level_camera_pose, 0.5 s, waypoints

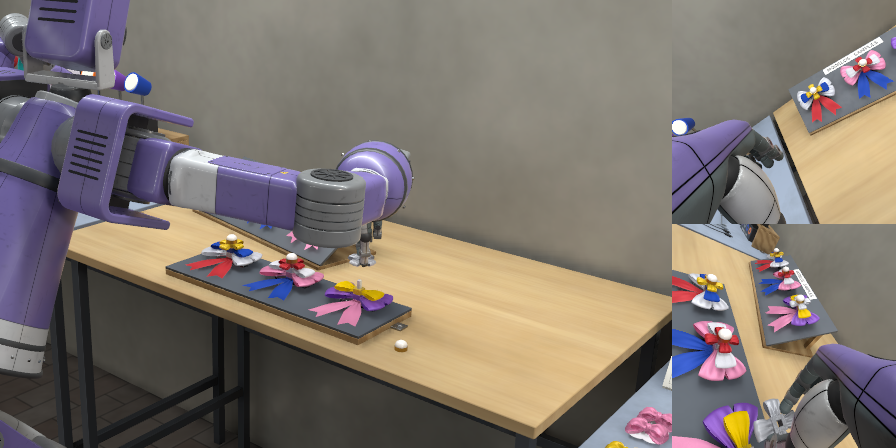R 63 583 1571, 0 100 0, -12 0 99, 13, tips 15 27 124, 15 67 125, 6 44 72, -10 40 64. L -542 440 1927, 0 100 0, -62 0 -79, 96, tips 15 12 123, 21 -106 124, 4 -106 125, -13 -107 122. Base. Camera 690, 1 32 95, 100 -3 0
R516646643500600500488500599013t500500500i500500500m500500500r500500500 L365610732500600500438500421096t500500500i500500500m500500500r500500500 B500500500

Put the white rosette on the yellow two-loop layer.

R515647641500600500488500599010t500501500i500497500
